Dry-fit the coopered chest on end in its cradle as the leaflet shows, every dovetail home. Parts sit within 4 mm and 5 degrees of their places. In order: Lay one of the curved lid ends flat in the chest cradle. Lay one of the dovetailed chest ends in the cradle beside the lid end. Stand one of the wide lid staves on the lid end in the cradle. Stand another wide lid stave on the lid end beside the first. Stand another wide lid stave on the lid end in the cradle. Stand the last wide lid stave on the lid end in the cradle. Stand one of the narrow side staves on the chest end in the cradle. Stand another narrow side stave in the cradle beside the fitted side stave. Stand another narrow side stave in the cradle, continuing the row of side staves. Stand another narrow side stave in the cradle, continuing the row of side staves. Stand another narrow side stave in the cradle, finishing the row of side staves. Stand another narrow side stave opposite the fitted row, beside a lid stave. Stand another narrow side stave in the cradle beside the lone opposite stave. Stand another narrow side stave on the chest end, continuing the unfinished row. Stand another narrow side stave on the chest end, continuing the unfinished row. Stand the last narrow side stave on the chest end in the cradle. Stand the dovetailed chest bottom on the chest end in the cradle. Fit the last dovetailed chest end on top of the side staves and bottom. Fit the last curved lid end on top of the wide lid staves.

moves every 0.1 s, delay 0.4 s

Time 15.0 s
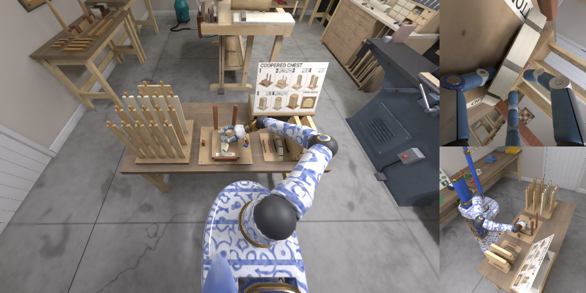C559 R506692383418558499442418500060t500459645i532519647m469519647e595620320 E500558

Rt500450489
Rt500449489
hold
Rt500451489
hold
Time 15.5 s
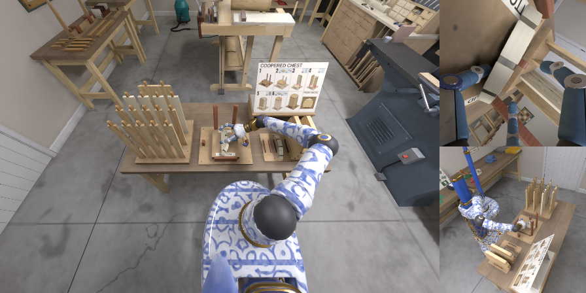C558 R506690383418558499442418499092t500453646i550529647m450529647e595619321 E500558

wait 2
R506511501t500452489
R508511501
R511510500
R513508500
R515508500
R517507501
R518507501
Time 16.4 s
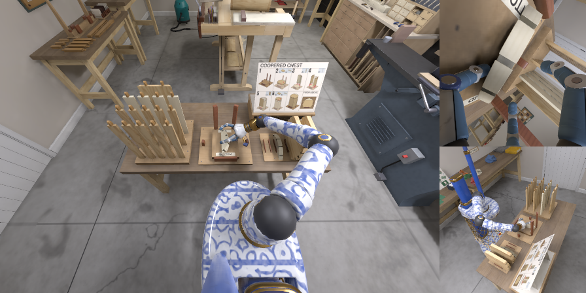C558 R507690383418558499442418499093t500452646i550529647m450529647e595619320 E500558

R517505501
R514503501
R511500500496504495500t500459490
R509497500491510485500
R505495498485517477500t500465490
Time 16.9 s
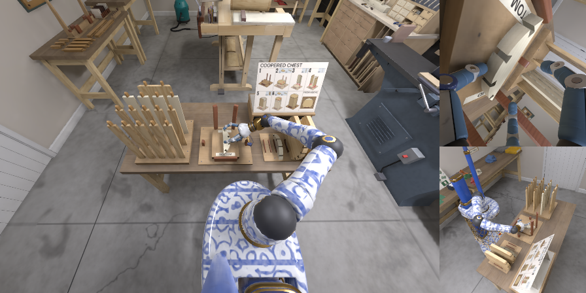C558 R514689383418558499442418500097t500446645i550529647m450529647e598618318 E500558

R502493498482523474500
R497491499481528475500t500498501
R492491499482532478500t500516507
R488493500484535480500t500522508
R487495500485536481500t500519506
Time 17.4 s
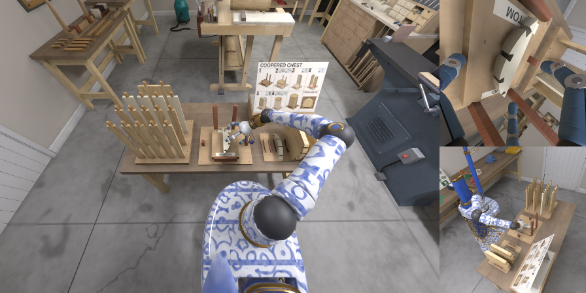C559 R517686382437578502426439529121t500410638i550529647m450529647e590594320 E500558

R487496500485536483500t500512503
R488497500486537485500t500508501
R490499500489539487500t500506500
R491501500492541488500t500505500
R492502500494542490500t500504500
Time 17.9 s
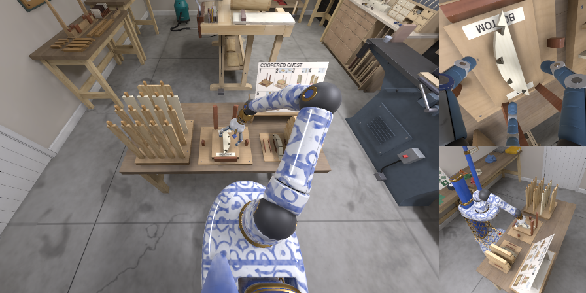C559 R513683382473596503453484587105t500433647i550529647m450529647e558567327 E500558

R492502500495542491500t500504500
R493502500496539491500
R493502500497534492500e469503499
R495502500498525495500
R498501500499512497500
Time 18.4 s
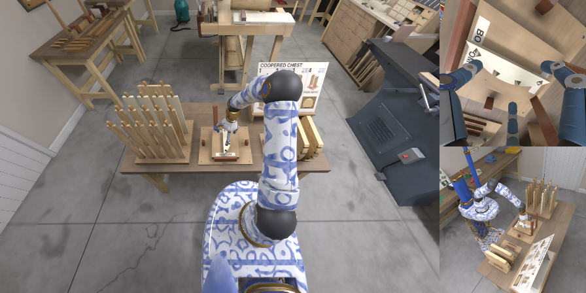C559 R509684382491600502517500599101t500440647i550529647m450529647e532562327 E500558

hold
R500501499500500500500
hold
R500500500
R502506500500499500500t500504500i497498500m504498500
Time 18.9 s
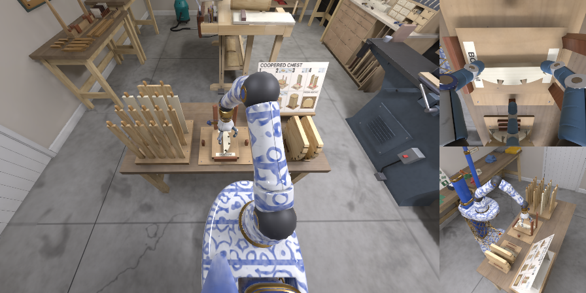C559 R507685382500600500551500586100t500442647i550529647m450529647e523563327 E500558

R504518499500498500500
R504528499t500504500i497498500m504498500
R502530500500499500500i496498500m504498500
R501523500t500502500i496498500m504498500
R501511500t500502500m504498500
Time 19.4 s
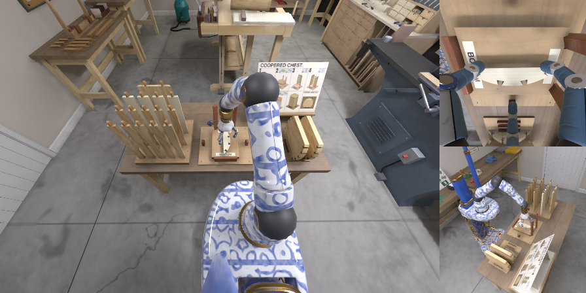C559 R508688382500600500550500587095t500444647i548528647m452528647e523565328 E500558

Rt500503500i496498500m504497500
Rt500504500i496498500m504497500
Rt500505500i496498500m504497500
Rt500505500i496497500m504498500
Rt500505500i496497500m505498500
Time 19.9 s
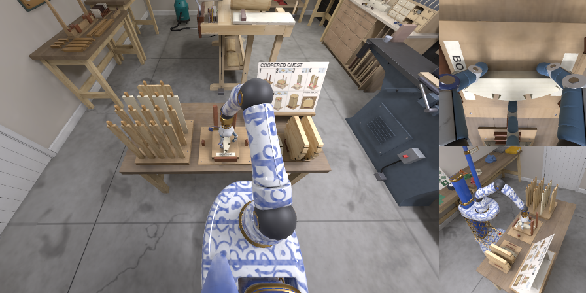C559 R509697382500600500549500587085t500448647i544525647m457525647e523571332 E500558

Rt500505500i496497500m505498500
Rt500505500i495498500m504498500
Rt500505500i495498500m504497500
Rt500505500i495498500m504497500
Rt500505500i495497500m500499500
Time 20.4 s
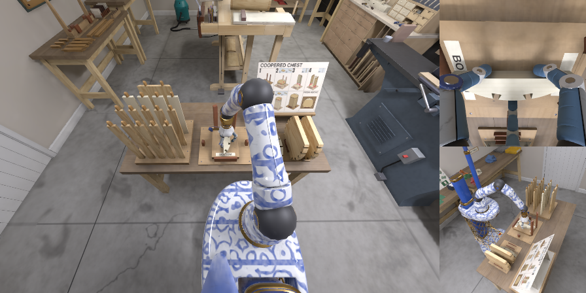C559 R509697382500600500549500587072t500455647i538522647m463521647e523571332 E500558

Rt500505500i500500499
Rt500505500
Rt500502500m501500500
Rt500504499i493496499m507496499
Rt500507498i487493498m513493497
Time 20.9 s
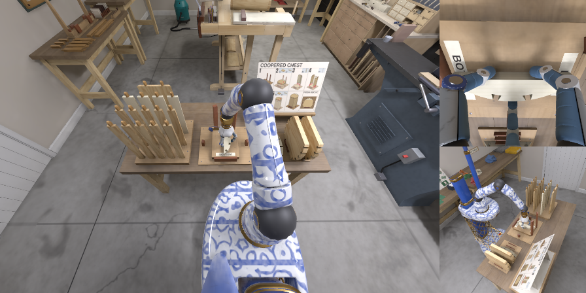C559 R509697382500600500549500587063t500461647i534519647m464520647e523571332 E500558

Rt500511497i483491496m517490495
Ri486494496
Rt500510497i488498497m519488494
Ri489501498m516489495
Ri489502498m516488495
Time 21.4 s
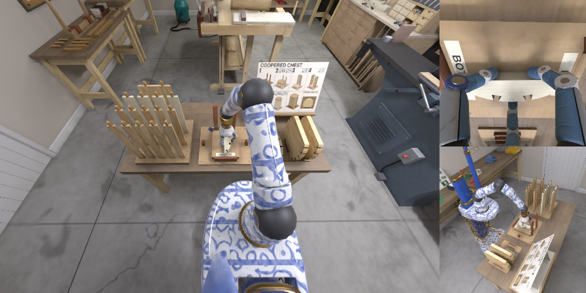C559 R509697382500600500549500587055t500466646i529514646m465520647e523571332 E500558

R500495500500498500500t500508498i489503498
R500486500500495500500
R500483500500485500500
R500489500500471500500
R500497501500462500500i490496496m518490495
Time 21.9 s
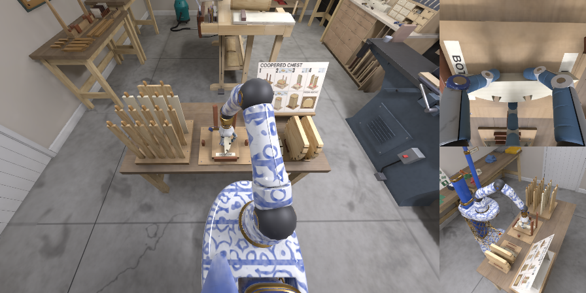C559 R509696381500600500547500588052t500468645i526513645m464520647e523570332 E500558

R500499501500459500500
R500499501500459500500
R500499501500459500500
R500500507500459500500i490501498m518489495
R499500517500459500500
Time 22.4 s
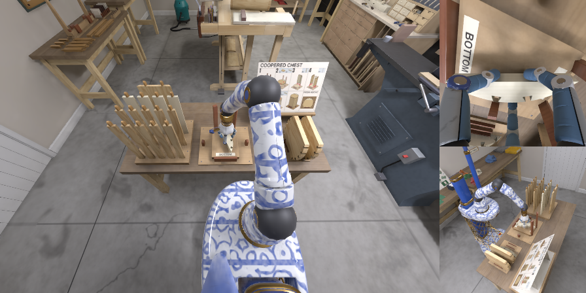C559 R509692382500600500499500600051t500469645i526511645m464521647e528568331 E500558

R499501526500460500500
R499502532500462500500
R500504532500471501500i490502498m517488495
R500507527500485501500
R500506518i491504498m517487495
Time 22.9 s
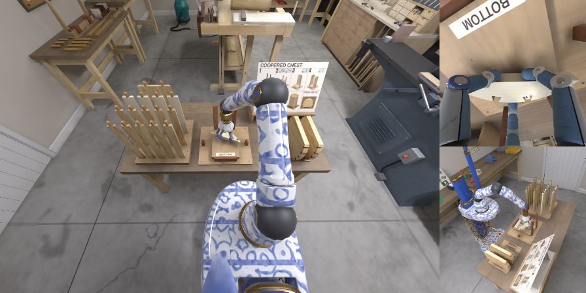C559 R508692388500600500431500572050t500469645i526511644m464521647e535574335 E500558

R499503508
Ri492506499
R500500500501500500500
hold
R500499500
